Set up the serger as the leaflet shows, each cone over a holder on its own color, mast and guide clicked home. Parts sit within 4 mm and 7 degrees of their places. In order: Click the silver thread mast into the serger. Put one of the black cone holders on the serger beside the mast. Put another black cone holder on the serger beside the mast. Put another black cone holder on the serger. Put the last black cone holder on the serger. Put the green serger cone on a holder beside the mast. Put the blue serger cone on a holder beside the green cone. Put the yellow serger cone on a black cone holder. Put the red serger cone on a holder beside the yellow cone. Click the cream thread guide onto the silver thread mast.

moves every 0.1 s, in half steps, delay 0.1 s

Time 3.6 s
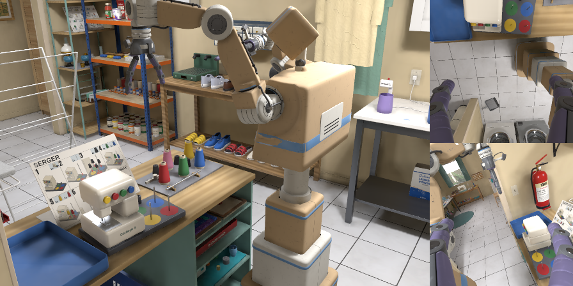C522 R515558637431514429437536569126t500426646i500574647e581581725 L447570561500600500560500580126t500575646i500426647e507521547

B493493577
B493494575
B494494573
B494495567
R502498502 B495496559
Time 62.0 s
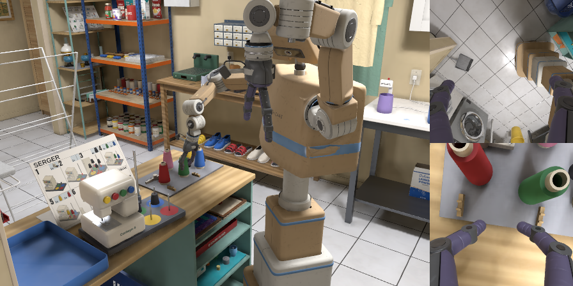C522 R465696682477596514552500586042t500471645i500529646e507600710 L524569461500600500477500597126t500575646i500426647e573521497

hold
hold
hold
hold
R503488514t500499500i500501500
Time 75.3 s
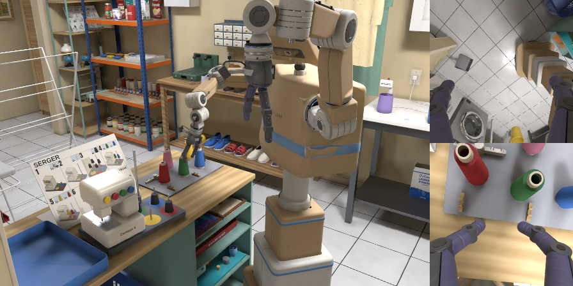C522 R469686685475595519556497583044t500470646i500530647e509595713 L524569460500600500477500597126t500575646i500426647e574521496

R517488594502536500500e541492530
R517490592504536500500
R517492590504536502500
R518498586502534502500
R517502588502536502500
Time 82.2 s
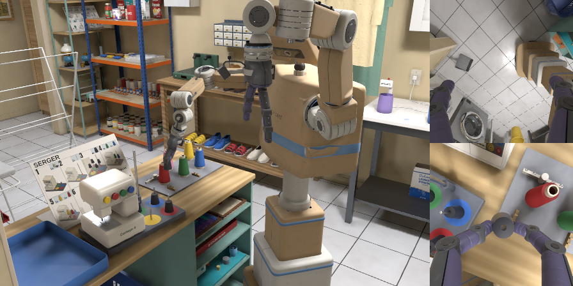C522 R446679653465593510525499597023t500482645i500522646e491593690 L524569460500600500477500597126t500575646i500426647e574521496

R484504402498468500500
R482504400498466502500
R484504400500466502500
R484504400500468500500
R484502400498468500500
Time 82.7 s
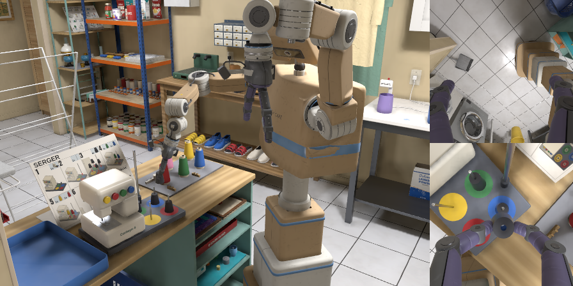C522 R441681624464593499494499600023t500482645i500522646e485595671 L524570460500600500477500597126t500575646i500426647e574521497

R484502402498468502500
R487502410498470502500
R489502425498474500500
R491502447500482500500
R495500465500488502500
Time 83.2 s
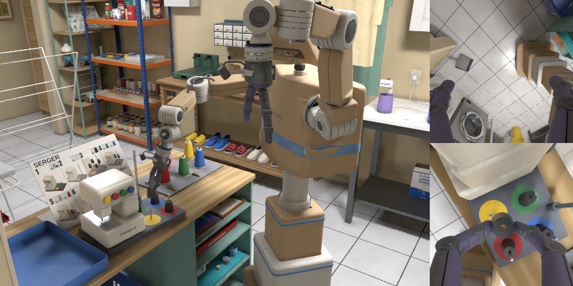C522 R436683598467594488466500594023t500482645i500522646e485596650 L524570460500600500477500597126t500575646i500426647e574521497

R499498486
hold
hold
hold
hold
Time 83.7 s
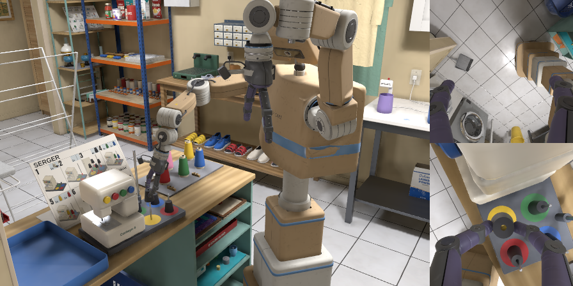C522 R435683593467593486461499592023t500482645i500522646e485597645 L524570460500600500477500597126t500575646i500426647e574521497

hold
hold
R501498506
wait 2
R504496504
hold
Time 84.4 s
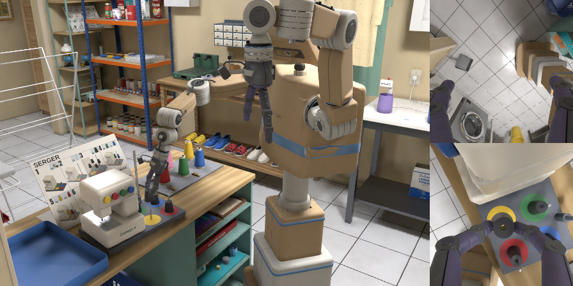C522 R435683594467593486461499592023t500482645i500522646e485597646 L524570460500600500477500597126t500575646i500426647e574521497

R504500502
R504510502
R504516504
R504518504
R504524504
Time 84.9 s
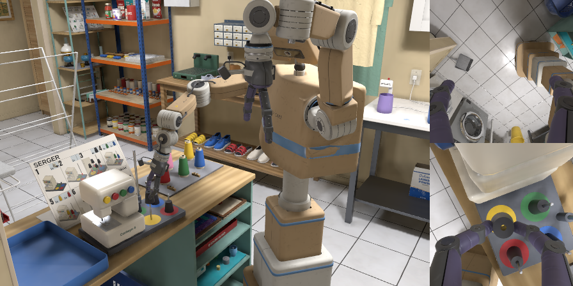C522 R435686594467593487461499592023t500482645i500522646e485598646 L524570460500600500477500597126t500575646i500426647e574521497

R502534502
R502546502
R502556502
R504556502
R504546502
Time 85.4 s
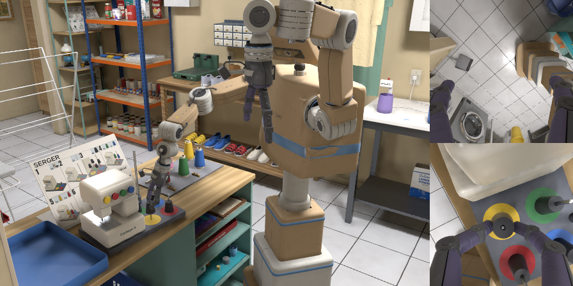C522 R435699594467593487461499592023t500482645i500522646e488605642 L524570460500600500477500597126t500575646i500426647e574521497

R504532504
R504522502
R502512502t500518492i500471487
R504504504t500503499i500494499
Rt500498500i500501500
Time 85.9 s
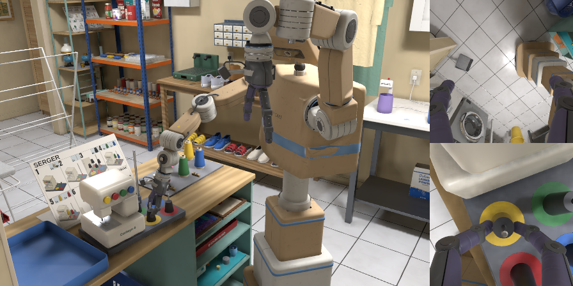C522 R435706594467593487461499592024t500482645i500522646e490612638 L524570460500600500477500597126t500575646i500426647e574521497

Rt500497500i500504500
R502498502t500492500i500507500
Rt500490500i500508500
Rt500493500i500504500
Ri500501500
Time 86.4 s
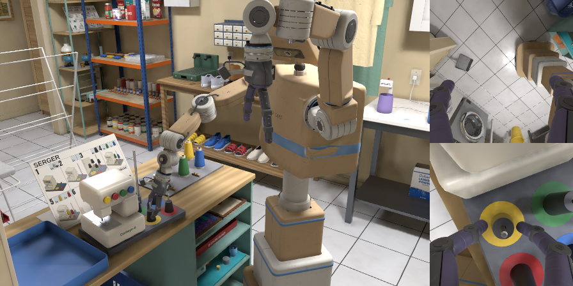C522 R435707594467593486461499592042t500471646i500530646e491612638 L524570460500600500477500597126t500575646i500426647e574521497

Ri500499500
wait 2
R505480509
R508462517500504500500
R514452542500510502500
R520448564500514502500t500493500i500506500
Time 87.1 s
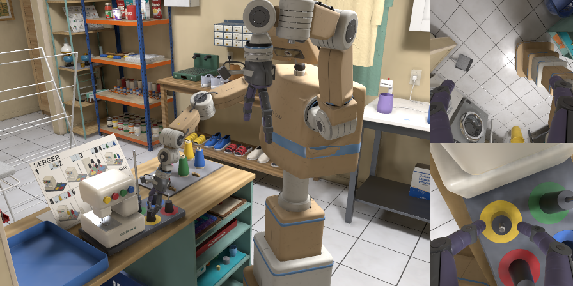C522 R436703595466593487462499592043t500470646i500529646e489609642 L524570460500600500477500597126t500575646i500426647e574521497

R524454581500518502500i500507500
R527460593500522502500
R529468597500524502500i500503500
R530474599502524502500
R530478601502524502500
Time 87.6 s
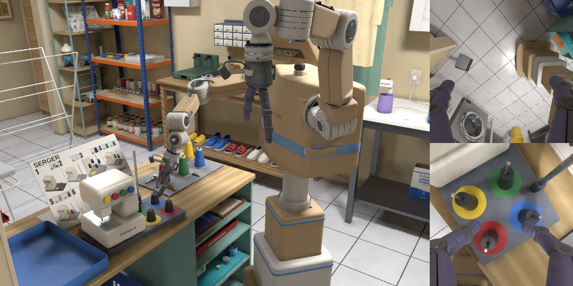C522 R442691617462592493479499598056t500464646i500536646e485601668 L524570460500600500477500597126t500575646i500426647e574521496

R528478601502524504500
R528478601502524504500
R528480603502524502500
R526482603500522502500
R524484601500522502500
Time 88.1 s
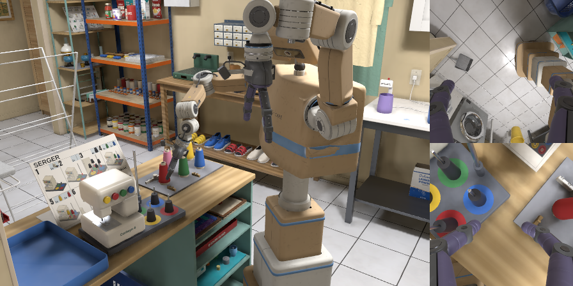C522 R450686645458591503502498600056t500463646i500536646e491597690 L524570460500600500477500597126t500575646i500426647e574521496

R524486601502522502500
R522488601502520504500
R522492601500520504500
R520498600500522504500
R518502600502522504500
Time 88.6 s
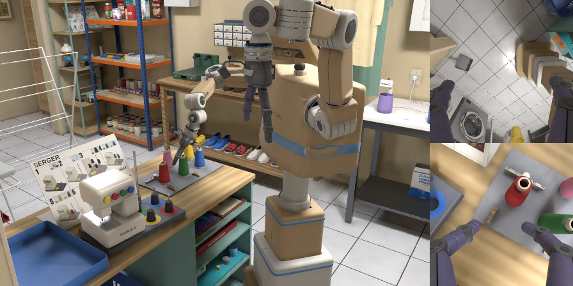C522 R456683673456589511522499598056t500463646i500536646e506595710 L524569460500600500477500597126t500575646i500426647e574522496

R516506600502524504500
R515508592500522504500
R512508578500518504500
R510508557500514502500
R505504535500510502500
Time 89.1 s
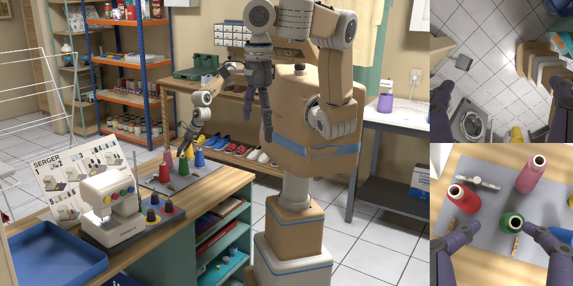C522 R460685699456588520541500591056t500463646i500536646e521594722 L524569460500600500477500597126t500575646i500426647e574522496

R502502516
hold
R504496500
hold
R502498498
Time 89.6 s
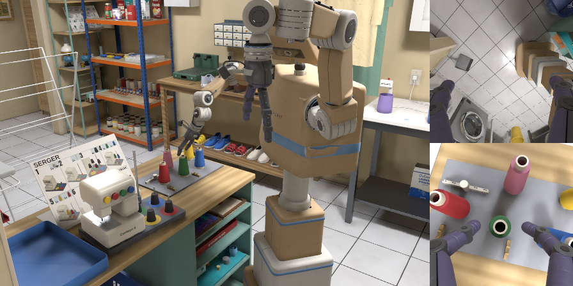C522 R460686704457588522545500589056t500463646i500536646e523594723 L524569460500600500477500597126t500575646i500426647e573522496

R500510498
R502526498e483504488
R502538498
R502538498
R504534498
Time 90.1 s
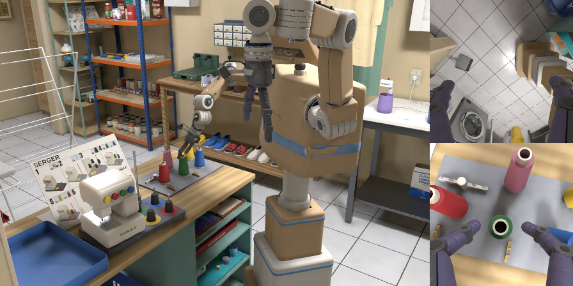C522 R460692704457587522545500589056t500463646i500536646e521595721 L524569460500600500477500597126t500575646i500426647e573521496

R502524498
R502512500
hold
hold
Rt500505500i500495500
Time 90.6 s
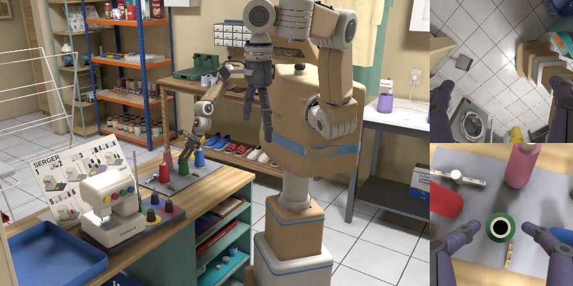C522 R460698704457587522545500589056t500463646i500536646e519598720 L524569460500600500477500597126t500575646i500426647e573521496

R502496498
Rt500505500i500495500
Rt500505500i500495500
Rt500504500i500495500
Rt500504500i500495500
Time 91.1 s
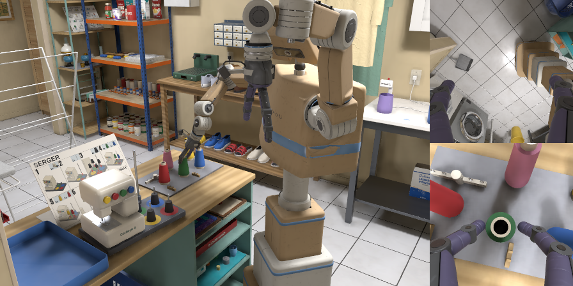C522 R460698704457587522545500589043t500470646i500530647e519598720 L524569460500600500477500597126t500575646i500426647e573521496

Rt500504500i500495500
Rt500504500i500495500
Rt500505499i500493498
Rt500517495i500475491
Rt500528488i500460480
Rt500531485i500456476
Rt500532485i500455475
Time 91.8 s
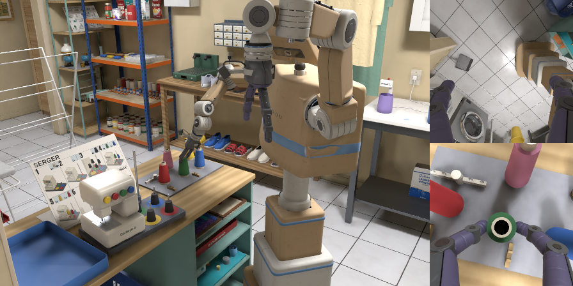C522 R460698704457587522545500589033t500475646i500524646e519598720 L524569460500600500477500597126t500575646i500426647e573521496

hold
Rt500530486
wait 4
R502496496
hold
hold
hold
R499482488
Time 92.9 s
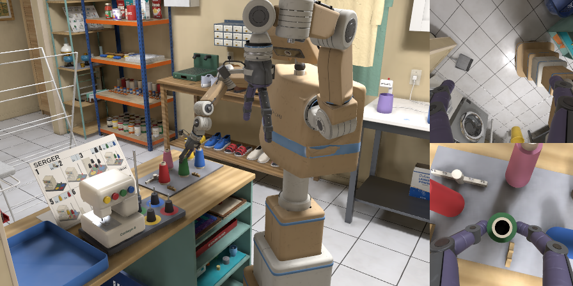C522 R460698704457587522545500589032t500476645i500524646e519598720 L524569460500600500477500597126t500575646i500426647e573521496

R497464474500498500500
R492450455500494500500
R488442437500492500500
R484438422500492500500
R480440414500490498500
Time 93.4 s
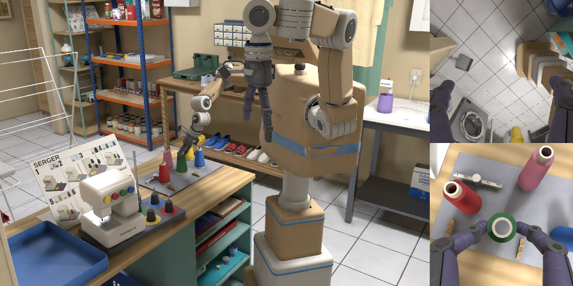C522 R458688694456587520542501591032t500476645i500524646e516596718 L524569461500600500477500597126t500575646i500426647e573521496

R477444409500488498500
R475448405500488498500
R473456403500488500500
R469464404500488500500e441482428
R466472400498486500500e446472420
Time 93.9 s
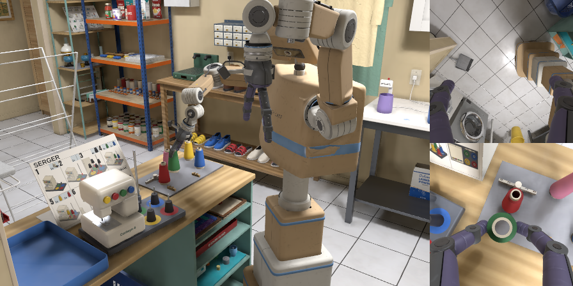C522 R451675669454588515531500595032t500476645i500524646e500592704 L524570460500600500477500597126t500575646i500426647e573521497

R464478400498486500500e452472417
R462480400500486500500
R463482404500486500500
R459484404500486500500
R453488407500488502500
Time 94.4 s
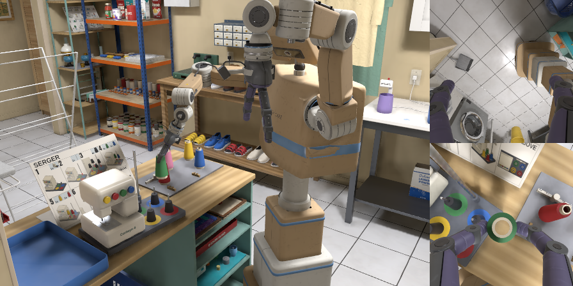C522 R440669641454588508519501598032t500476645i500524646e488587682 L524570460500600500477500597126t500575646i500426647e574521497

R447494408500488502500
R444498416500488502500
R441500424500488504500
R446502438500490504500
R458504458500492502500
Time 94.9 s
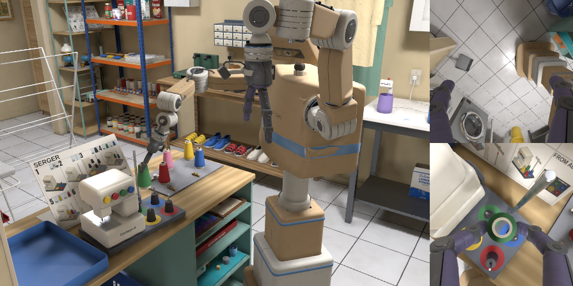C522 R424669617453588504508500600032t500476645i500524646e484588658 L524570460500600500477500597126t500575646i500426647e574521497

R472502475500494502500
R489500491
R500498502
hold
hold
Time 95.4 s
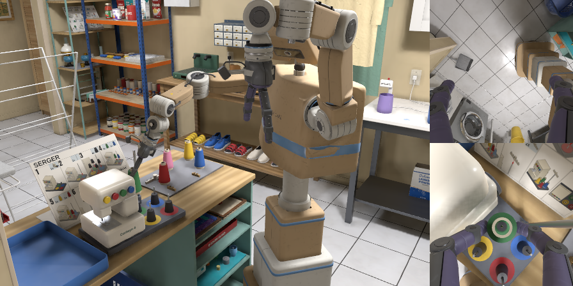C522 R418670610452588502503500600032t500476645i500524646e485590647 L524570460500600500477500597126t500575646i500426647e574521497

hold
hold
R503498506
hold
hold
hold
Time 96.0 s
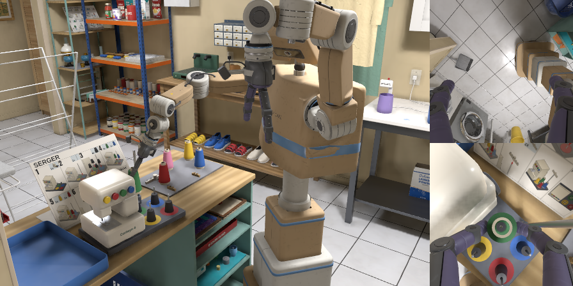C522 R418670610451587502503500600032t500476645i500524646e484590648 L524570460500600500477500597126t500575646i500426647e574521497

R504512504
R506530505
R506544505
R504550504
R504558504
R504558504
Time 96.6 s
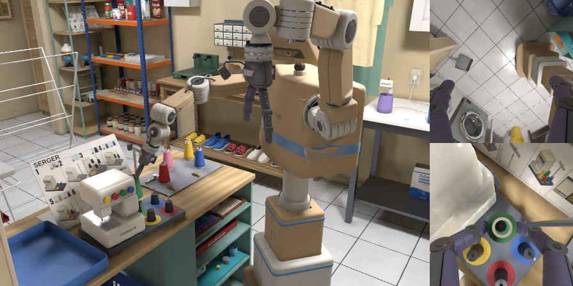C522 R418679611452588502504500600032t500476645i500524646e485596647 L524570460500600500477500597126t500575646i500426647e574521497

R504548502
R504536502
R504524502
R504516504t500524491i500464484
Rt500508498i500487497
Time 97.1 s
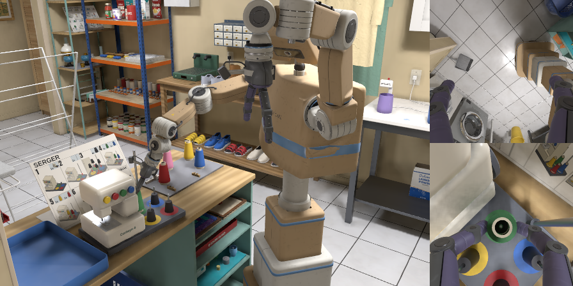C522 R418692611452587502504500600032t500476645i500524646e487605643 L524570460500600500477500597126t500575646i500426647e574521497

R504500502t500499500i500501500
Rt500497500i500503500
Rt500496500i500505500
Rt500491500i500509500
Rt500491500
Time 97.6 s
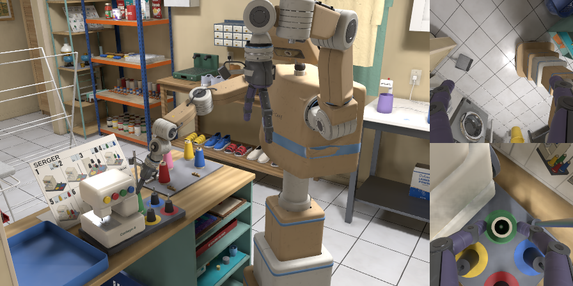C522 R418693611451587502503500600040t500472646i500528646e488605642 L524570460500600500477500597126t500575646i500426647e574521497

Rt500495500i500505500
hold
hold
hold
hold
R506480505
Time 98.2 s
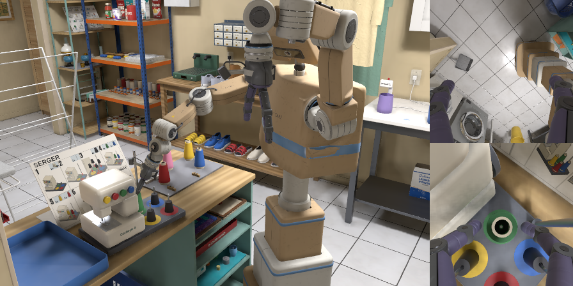C522 R418693611451587502503500600054t500464646i500535646e488605642 L524570460500600500477500597126t500575646i500426647e574521497

R511462509500504500500
R528450525498510498500
R542446542498516498500t500499500i500501500
R552456563498522498500
R557470578500526498500
